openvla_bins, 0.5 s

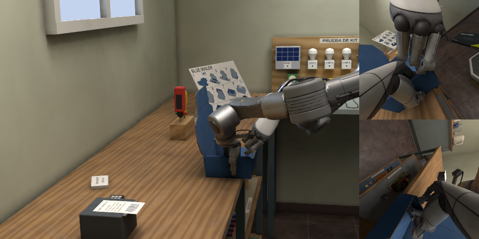R 228 100 1745, -54 64 55, -37 41 -84, 24, tips 15 23 122, 17 79 123, 7 47 80, -11 44 71. L 181 173 1739, 4 97 26, -23 26 -94, 3, tips 17 -42 132, 23 -61 134, 7 -61 134, -11 -62 130. Base. Camera 566, -3 -98 -21

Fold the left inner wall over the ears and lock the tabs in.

129 142 131 128 128 128 59 128 128 128 128 128 128 128 128 128 128 128 128 128 128 128 128 128 128 0 128 128 128 128 128 128 128 128 128 128 128 128 128 128 128
